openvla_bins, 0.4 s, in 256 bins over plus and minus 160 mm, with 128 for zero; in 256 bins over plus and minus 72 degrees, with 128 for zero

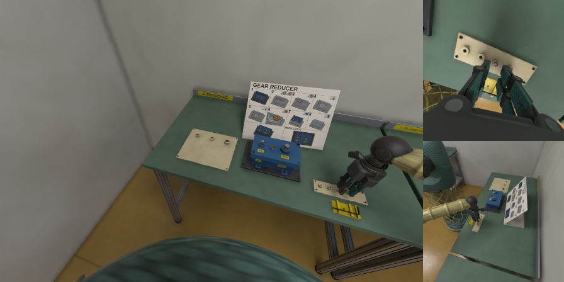R 537 187 681, 0 70 72, 98 15 -14, 24. Base. Camera 672, 0 -70 -72

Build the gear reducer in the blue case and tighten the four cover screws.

127 128 129 128 128 128 55 128 128 128
